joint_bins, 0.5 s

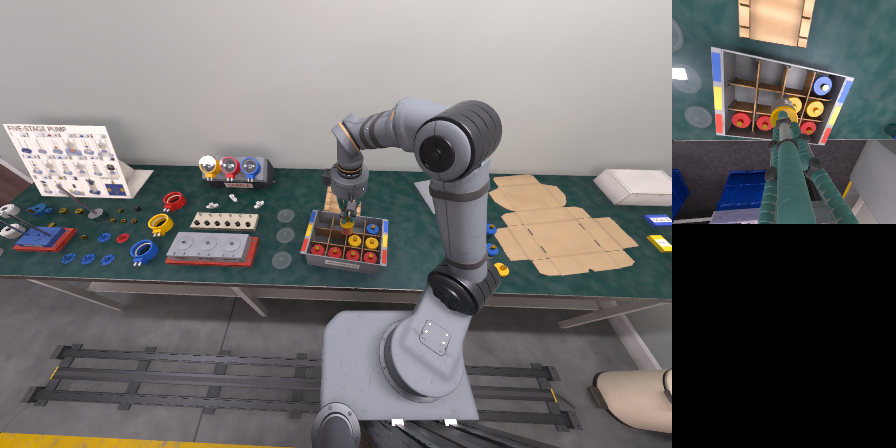R joints 36 -76 22 101 -19 67 -23, 459 132 176, -1 -1 -100, 70 -72 0, 15. Torso joints 741. Base. Head 0 54. Camera 13 169 765, 58 0 -81, 0 -100 0

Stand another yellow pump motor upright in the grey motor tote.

119 125 139 125 131 118 144 0 128 128 128 128 128 128
